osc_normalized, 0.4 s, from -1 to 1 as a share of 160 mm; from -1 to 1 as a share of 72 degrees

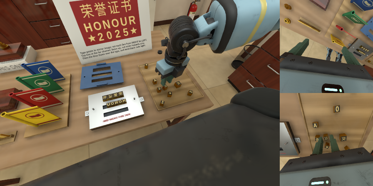R 433 -233 54, 1 0 -100, 16 -99 0, 23. L 450 350 233, 0 0 -100, 20 -98 0, 110. Base. Head -20 58. Camera 200 -24 427, 49 -18 -85, -35 -94 0

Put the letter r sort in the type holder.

[-0.011, -0.001, -0.030, 0.002, 0.000, -0.003, 0.58, 0.000, 0.000, 0.000, 0.000, 0.000, 0.000, -1.00, 0.000, 0.000, 0.000, 0.000, 0.000]
